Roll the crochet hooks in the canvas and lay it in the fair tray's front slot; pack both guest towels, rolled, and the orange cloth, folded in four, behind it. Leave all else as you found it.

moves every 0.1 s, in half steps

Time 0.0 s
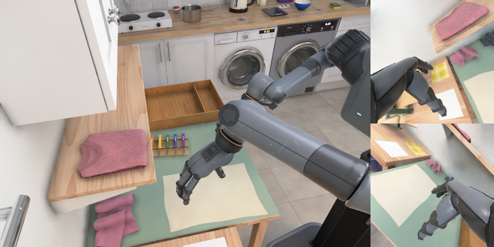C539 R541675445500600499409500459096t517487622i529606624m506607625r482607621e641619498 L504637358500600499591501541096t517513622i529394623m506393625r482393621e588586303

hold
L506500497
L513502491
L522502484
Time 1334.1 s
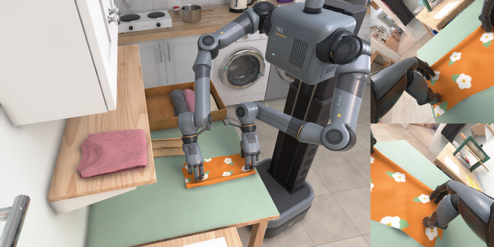C539 R502714431499600500517500401050t517514623i527580625m506580625r487540566e518618526 L555714443499600501483499598050t517486624i527420625m506420624r487460566e622655415

hold
hold
R498500502 L500502500e493490493
R498496502 L500498500m500500501e487484487
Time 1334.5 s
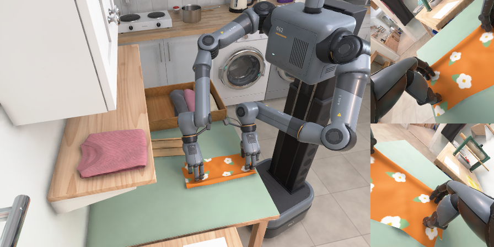C539 R502714432500600500517501401050t517514623i527580625m506581625r487540566e518618526 L555714443500600501483499599050t517486624i527420625m506420625r487460566e622654414

R498492500m500501500 L500494500e484482484
R500488500m500499499 L500488500e482478482
R502484500 L500484502500502500500e478472480
R502480500500502498500 L500482500m500500499e476470480
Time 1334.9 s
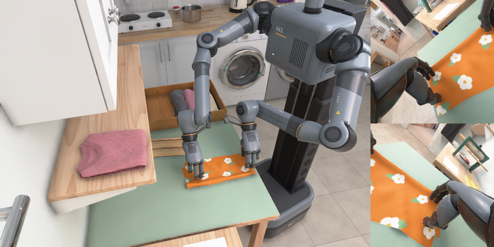C539 R502711431500600501516501401050t517514623i527580625m506580624r487540566e517616527 L555711444500600501484499599050t517486624i527420625m506420625r487460566e618649410

R500478500 L498478500e476470480
R502478502 L498478498500500498500e478468480
R502480502 L500480500e480472484
R502480500500502500500 L502482500498504500500e486474485
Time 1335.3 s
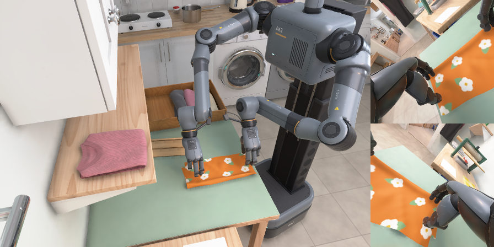C539 R502706432500600501515501401050t517514623i527580625m506580624r487540566e516612528 L555706443500600501484499599050t517486624i527420625m506420624r487460566e613643406

R502480502500508500500 L502482498498516500500e494476484
R505480508498512500500 L502484496498526500500e502474480
R505482514498514500500 L505486491498532500500
R506482519498514500500e491456507 L505486487496534500500
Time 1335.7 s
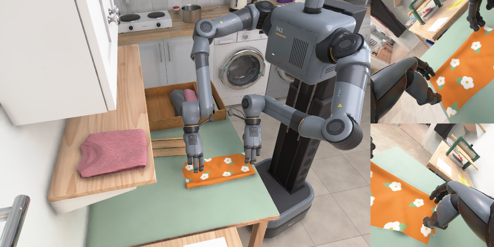C539 R503702434500600500506500400050t517514623i527580625m506580624r487540566e514603528 L556703442500600499504501600050t517486624i527420625m506420624r487460566e613637402

R509484525498514498500e487474531 L506488483496534500500
R511486531498514498500e482504556 L508488481496534502500
R514486535498514498500e481526572 L510488481498534502500
R514484535498516498500e487530570 L510488481498534500500
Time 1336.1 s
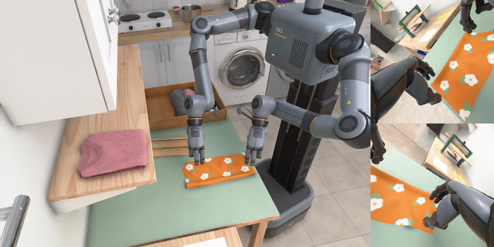C539 R505699440501600498496498400050t517514623i527580625m506580624r487540566e511603539 L557700438498600497530504595050t517486624i527420625m506420624r487460566e618629396

R512486535498516500500 L510490479496532500500
R514490535498514500500 L510492477496532502500
R515492533498514500500 L510492479498534502500
R517490530498514500500 L510494481498534502500
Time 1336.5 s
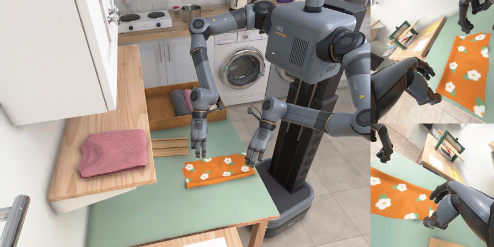C539 R509696448500600497484497401050t517514623i527580625m506580624r487540566e510609553 L559698433496600495554506584050t517486624i527420625m506420624r487460566e625620391

R519494528498514500500 L510496485496534502500
R519496524498514500500 L509496487496534500500
R522498520498516500500 L507498489498532502500
R522500516498518500500t500501500 L505502491498530504500
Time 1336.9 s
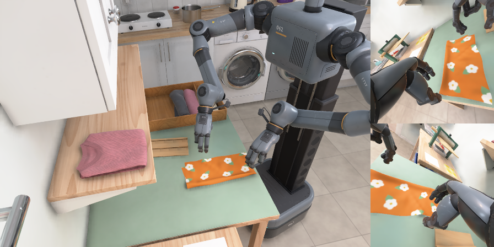C539 R513695453499600495472495404050t517514623i527580625m506580624r487540566e511615562 L561698430493600494573509568050t517486624i527420625m506420624r487460566e634613389

R526502513496518502500i500499500m500499500 L507502491499532506500i500501500
R530502515496518502500e510532521 L507502491499532506500i500501500
R532502517496520502500e510530519 L507504493499530506500t500496499i500502500m500502500e528472497
R534504517496520502500e512532517 L507504493499532506500t500499499m500501500
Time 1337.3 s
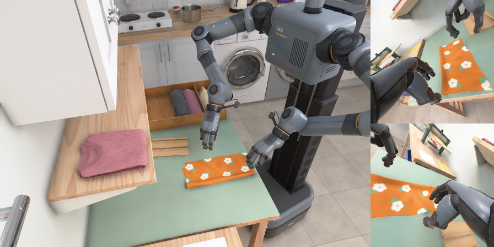C539 R519695456496600492458491409049t517514623i527579625m506580624r487540566e514622566 L562699429488599494587514548047t517484624i526421625m506421624r487460566e641607388

R536504514496518502500e513532513 L505504493499532506500t500496500i500502500m500502500
R538504514496518502500e515532510 L508506495499532506500t500501500i500501500m500500501
R538504514496518502500e517534506 L508506495499532506500i500499500m500500501
R538504514496518502500e517534504 L507506493499530506500t500501500i500500499m500501500
